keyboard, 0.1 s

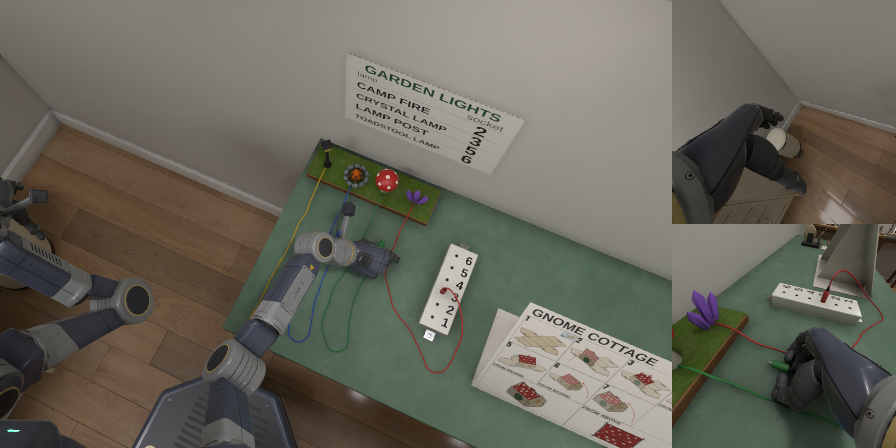R 106 1291 386, 22 87 43, 89 -1 -45, 11, tips 18 29 105, 18 65 107, 6 43 75, -10 40 67, -21 39 60. L -619 1022 385, 2 100 6, 54 4 -84, 96, tips 15 12 123, 21 -106 124, 4 -106 125, -13 -107 122, -28 -104 102. Base. Camera 1287, 0 94 33, 100 0 0

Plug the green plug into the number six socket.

R> f1 x4 thumb 0 5 0 index 2 -4 1
